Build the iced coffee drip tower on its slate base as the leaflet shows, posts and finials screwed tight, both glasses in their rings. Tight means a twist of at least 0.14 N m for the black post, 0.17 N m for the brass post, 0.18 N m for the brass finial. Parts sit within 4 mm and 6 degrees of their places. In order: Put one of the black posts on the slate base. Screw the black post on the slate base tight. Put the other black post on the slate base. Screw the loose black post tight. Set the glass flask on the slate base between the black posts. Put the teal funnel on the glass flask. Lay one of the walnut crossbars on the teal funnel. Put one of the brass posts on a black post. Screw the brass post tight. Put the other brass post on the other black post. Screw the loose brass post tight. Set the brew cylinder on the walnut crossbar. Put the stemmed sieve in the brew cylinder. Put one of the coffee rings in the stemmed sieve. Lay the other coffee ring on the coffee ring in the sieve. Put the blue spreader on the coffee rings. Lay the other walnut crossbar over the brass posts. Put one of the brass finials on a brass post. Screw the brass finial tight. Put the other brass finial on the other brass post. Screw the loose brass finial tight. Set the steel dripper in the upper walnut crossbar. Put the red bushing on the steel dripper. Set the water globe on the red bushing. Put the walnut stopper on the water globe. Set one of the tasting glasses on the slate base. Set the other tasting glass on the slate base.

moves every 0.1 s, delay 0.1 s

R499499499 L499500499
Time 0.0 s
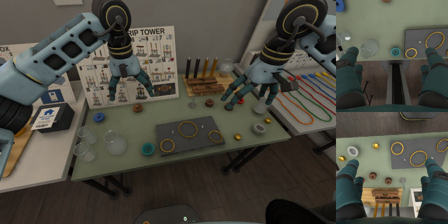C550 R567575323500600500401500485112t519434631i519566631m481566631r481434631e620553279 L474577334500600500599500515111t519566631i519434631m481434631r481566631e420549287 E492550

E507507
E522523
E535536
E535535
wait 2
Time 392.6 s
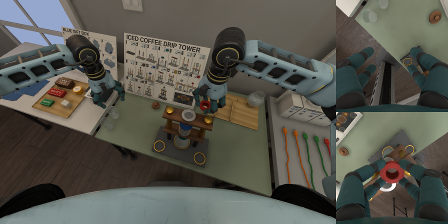C559 R534600315501600500563499423021t519482630i519519630m481520630r481481630e603558290 L445613332500600500586500550062t519539631i519461631m481461631r481539631e393551277 E500558

R470504488500490501500
R484503493
hold
Rt499509497i501483493m501483493r501516494
hold
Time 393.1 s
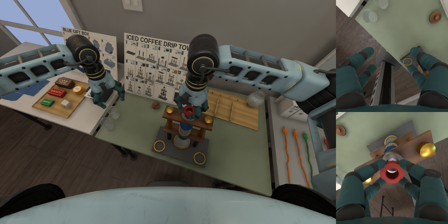C559 R524602312501600500572500431021t519482630i519519630m481520630r481481630e597559294 L445613332500600500587500550062t519539631i519461631m481461631r481539631e393551277 E500558

hold
hold
hold
R502500499
hold
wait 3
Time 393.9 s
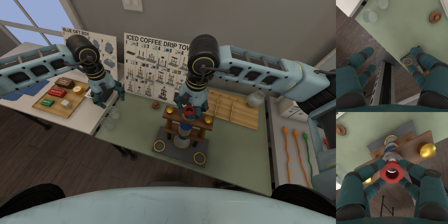C559 R524602312500600500572500431021t519482630i519519630m481519630r481481630e597559294 L445613332500600500586500550062t519539631i519461631m481461631r481539631e392551277 E500558

R501501498
R501503498
R502505498
R502506498500500499500i501483493m501483493r501516494
R502506498i501483493m501483493r501516494
R501506499i501484493m501483493r501516494
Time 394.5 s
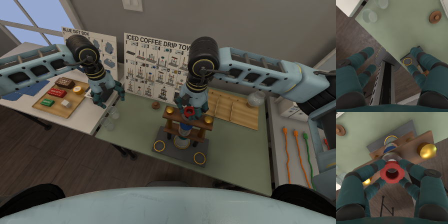C559 R525603312501600500572500431021t519482630i519519630m481519630r481481630e598560293 L445613332500600500587500550062t519539631i519461631m481461631r481539631e393551277 E500558

R500506499i501484493m501483493r501516494
R500506499i501484494m501483494r501516494
R500506499i501484494m501483494r501516494
R501506499i501484494m501483494r501516494
R501505499i501484494m501483493r501516494
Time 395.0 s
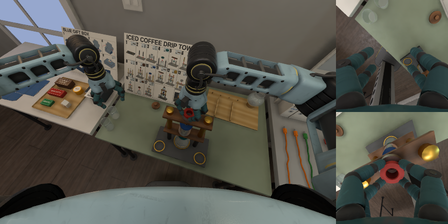C559 R525606312501600500572499431021t519482630i519519630m481519630r481481630e598561293 L445613332500600500587500550062t519539631i519461631m481461631r481539631e393551277 E500558

R501505499i501484494m501483493r501516494
Ri501484494m501483493r501516494
R501499499i501484494m501483493r501516494
R501499499i502483493m501483493r502515494
Ri502484494m502483493r502516494
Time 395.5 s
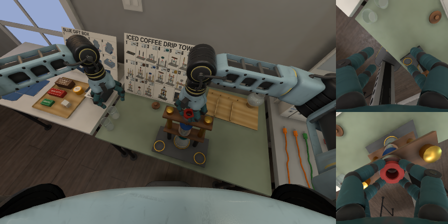C559 R525607312501600500572500431021t519482630i519519630m481519630r481481630e598561293 L445613332500600500587500550062t519539631i519461631m481461631r481539631e393551277 E500558

Ri502484494m502483493r502516494
Ri502484494m502483493r502516494
Ri502484494m502483493r502516494
Rt499507498i501488496m501487496r501512496
Rt500502500i500496499m500496499r500504499
Rt500499500i500501500m500501500r500499500
Rt500497500i500503500m500503500r500497500
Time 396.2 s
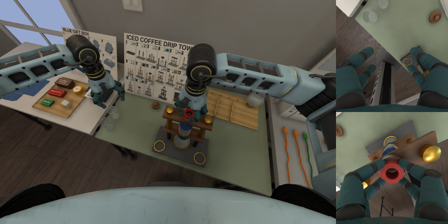C559 R525607312501600500572499431024t519481630i519520630m481521630r481480630e598561293 L445613332500600500586500550062t519539631i519461631m481461631r481539631e393551277 E500558

Rt500495500i500505500m500505500r500495500
Rt500490500i500510500m500510500r500490500
Rt500490500i500510500m500510500r500490500
Rt500494500i500506500m500506500r500494500
Rr500498501
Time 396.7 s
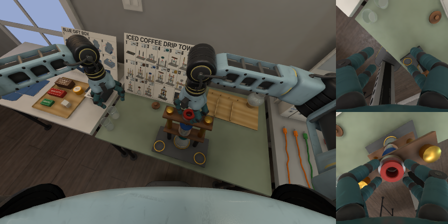C559 R525607312501600500572499431045t519469630i519531631m481531631r481470631e598561293 L445613332500600500587500550062t519539631i519461631m481461631r481539631e393551277 E500558

Ri500500501m500500501
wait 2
R501493498
R502486498
R510478499
R521476501
R538481503
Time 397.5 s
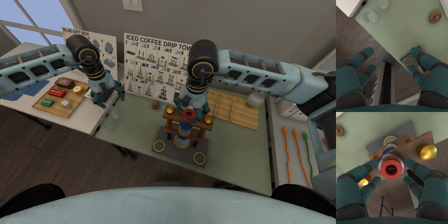C559 R525603312501600500572500431045t519469630i519530631m481531631r481470631e598560293 L445613332500600500587500550062t519539631i519461631m481461631r481539631e393551277 E500558

R553490506499500501500
R566508509
R572524510
R570536508
R561538506
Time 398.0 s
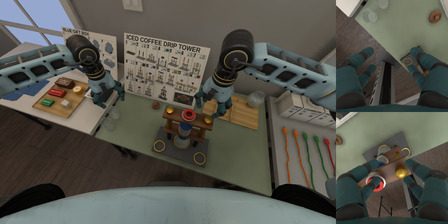C559 R548603315500600500572500431045t519469630i519530631m481531631r481470631e617559277 L445612332500600500587500550062t519539631i519461631m481461631r481539631e392551277 E500558

R547534503
R534526502
R520516501
hold
hold
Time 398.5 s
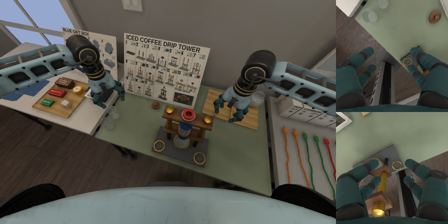C559 R565615317500600499572500431045t519469630i519530631m481531631r481470631e623560268 L445612332500600500587500550062t519539631i519461631m481461631r481539631e392551277 E500558

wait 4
R499499499
hold
hold
hold
B501500500
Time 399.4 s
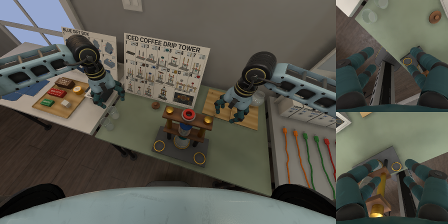C559 R565615317500600500572499431045t519469630i519530631m481531631r481470631e623560268 L445612332500600500587500550062t519539631i519461631m481461631r481539631e392551277 E500558

B506496500
B517489500
B529481500
B539475500
R504503504 B546470500
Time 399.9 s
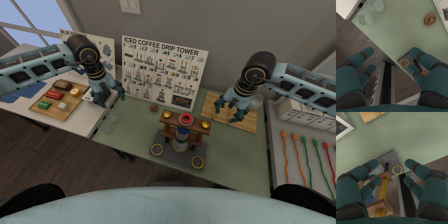C558 R565615318501600500572499431045t519469630i519530631m481531631r481470631e624560270 L446612333500600500587500550062t519539631i519461631m481461631r481539631e394552279 E500558

B550468500
B550468499
B545471499
B538476500
B528483500
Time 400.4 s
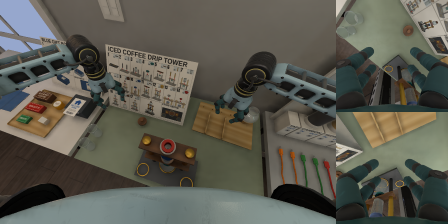C559 R564615317500600499572499431045t519469630i519530631m481531631r481470631e621560265 L445613332500600499586501550062t519539631i519461631m481461631r481539631e390551274 E500558

B516490500
hold
hold
hold
hold
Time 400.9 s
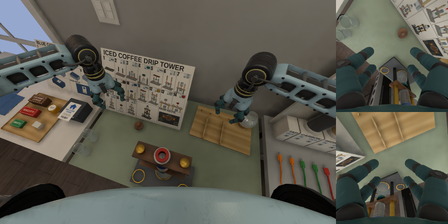C559 R565615317500600500572500431045t519469630i519530631m481531631r481470631e623560268 L445612332500600500586500550062t519539631i519461631m481461631r481539631e392551277 E500558

hold
hold
hold
hold
hold
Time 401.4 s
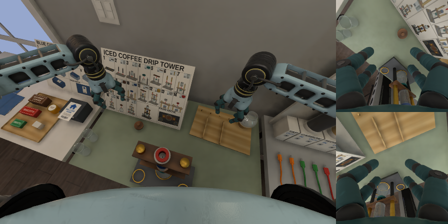C559 R565615317500600499572499431045t519469630i519530631m481531631r481470631e623560268 L445613332500600499586500550062t519539631i519461631m481461631r481539631e392551277 E500558

hold
hold
hold
R509505503t499488501i500512500m500512500r500488500
R520511506t499483501i500517500m500517500r500482500
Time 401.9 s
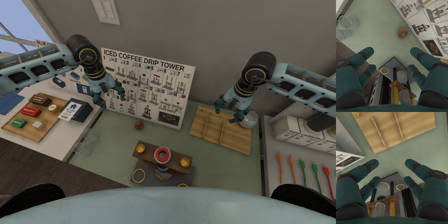C559 R565615317500600499572499431045t519469630i519531631m481531631r481470631e623560268 L445613332500600500587500550062t519539631i519461631m481461631r481539631e392551277 E500558

R535521512
R547529518
R558535522
R565539525
R569541526501500500500
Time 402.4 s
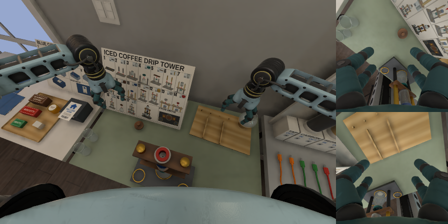C559 R583627325500600499572499431078t518453631i519547631m481547631r481452631e626561262 L445612332500600500587500550062t519539631i519461631m481461631r481539631e392551277 E500558

R570542525
R569542525
R567541524
R560537522502500499500
R552532519
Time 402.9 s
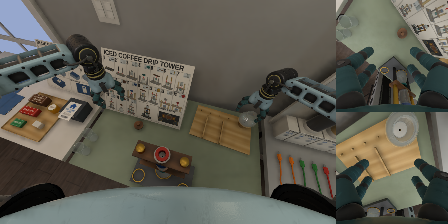C559 R610644335499600498572500431078t518453631i519547631m481547631r481452631e624565264 L445612332500600500587500550062t519539631i519461631m481461631r481539631e392551277 E500558

R540524515
R530517511
R517510506
hold
hold
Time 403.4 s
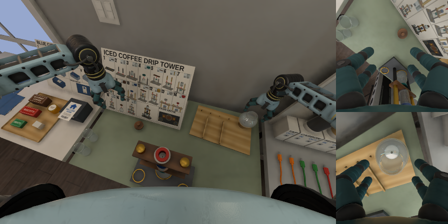C559 R622651340499600499572500431078t518453631i519547631m481547631r481452631e621569268 L445612332500600500587500550062t519539631i519461631m481461631r481539631e392551277 E500558

hold
hold
R499509500t500511500i500489500m500489500r500511500
R499518501
R498522501t500511500i500489500m500489500r500511500
R498518500501500500500t500511500i500489500m500489500r500511500
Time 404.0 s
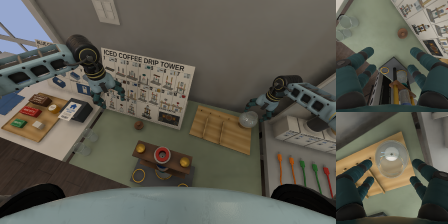C559 R622654340500600500572500431061t518462632i519539632m481539631r481460632e619571270 L445612332500600500587500550062t519539631i519461631m481461631r481539631e392551277 E500558

R499511499t500512500i500488500m500488500r500512500
Rt500512500i500488500m500488500r500512500
Rt500506499i500494499m500494499r500506499
Rt500502499i500498499m500497499r500502499
Rt500508498i500489497m500488497r500511497
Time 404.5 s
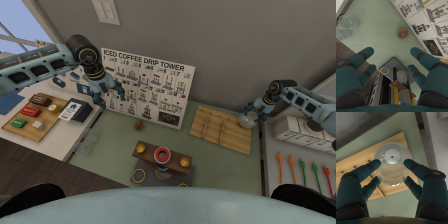C559 R622658341500600500572501431039t518473631i519528631m481530632r481471631e618572270 L445612332500600500586500550062t519539631i519461631m481461631r481539631e392551277 E500558

Rt500514496i500479494m500478494r500521494
Rt500518494i500474491m500473491r500526491
Rm500473491
R499495499
R499489499r500524492
R499480499
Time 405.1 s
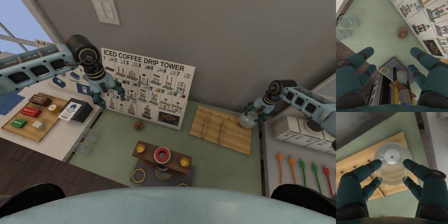C559 R622658340500600500572500431035t519475631i519527631m481529631r481473631e618572270 L445612332500600500587500550062t519539631i519461631m481461631r481539631e392551277 E500558

R499471499
R494463496
R485457491
R471452484
R455448476
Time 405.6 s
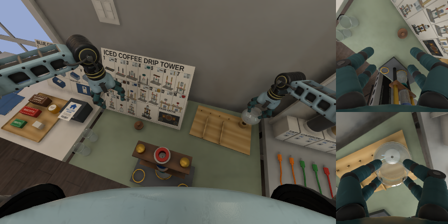C559 R619646339500600501572501431035t519475631i519527631m481528631r481473631e622567266 L445612332500600499586500550062t519539631i519461631m481461631r481539631e392551277 E500558

R442446469
R433446464
R429448461e507483489
R428449460
R428451460
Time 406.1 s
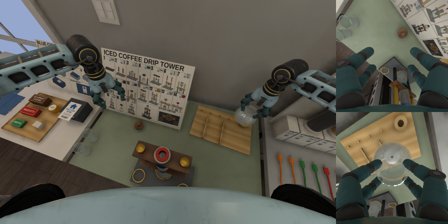C559 R593623326501600502572501431035t519475630i519527631m481528631r481473631e628558257 L445612332500600499587500550062t519539631i519461631m481461631r481539631e392551277 E500558

R427453460
R427453460
R426453460
R427453459
R427453459
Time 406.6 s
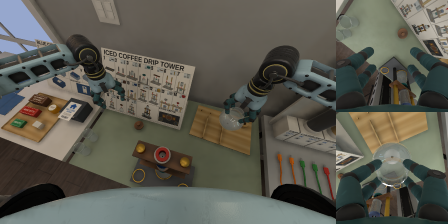C559 R567606312500600502572501431035t519475630i519527631m481528631r481473631e627557261 L445612332500600499587500550062t519539631i519461631m481461631r481539631e392551277 E500558

R427453459e467494554
R427454459e459483558
R426454458e450468559 Le501500502
R426455457e442456555
R425458456e432454550
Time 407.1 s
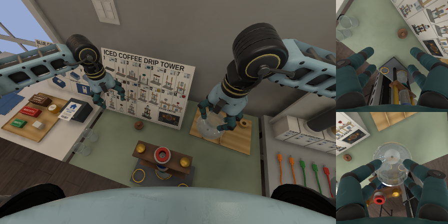C559 R538588296500600502572501431035t519475630i519527631m481528631r481473631e614552281 L445612332500600499587500550062t519539631i519461631m481461631r481539631e392551277 E500558

R425462456e424456542
R428471457
R433481460
R443491466
R456498473
